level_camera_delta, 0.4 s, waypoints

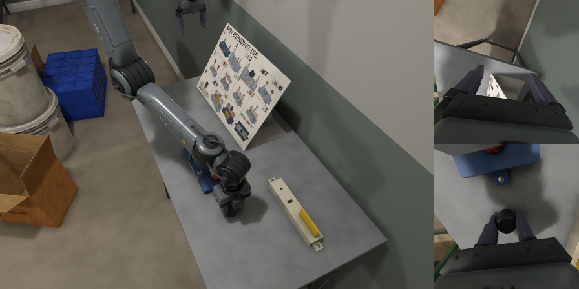R 38 796 423, 0 100 0, 91 0 42, 39. L -109 605 1168, 0 100 0, 85 0 53, 94. Base. Camera 818, 0 76 65, 100 1 0

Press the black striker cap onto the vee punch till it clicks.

R500480501500503500491 L500500500 B500500500
